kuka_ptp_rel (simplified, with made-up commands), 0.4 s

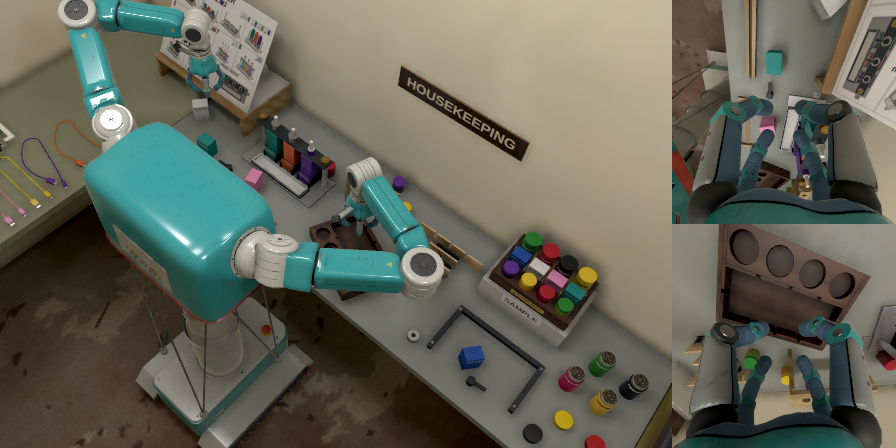R joints 64 71 -55 129 90 -93 32, 359 -270 168, 1 -1 -100, 78 62 0, 44, tips 0 -29 123, 29 0 123, 0 29 123, -29 0 123. L joints 103 88 -88 122 -69 85 106, 369 320 270, -1 -1 -100, 60 80 -1, 35, tips 0 24 123, 24 0 123, 0 -24 123, -24 0 123. Torso joints 429. Base. Camera -421 -791 1545, 44 34 -83, 65 -76 4

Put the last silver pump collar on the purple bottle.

R: PTP_REL {A1 -14.34, A2 23.23, A3 3.49, A4 3.27, A5 2.37, A6 13.20, A7 -27.05}
R: GRIP(44.5)
L: GRIP(34.8)
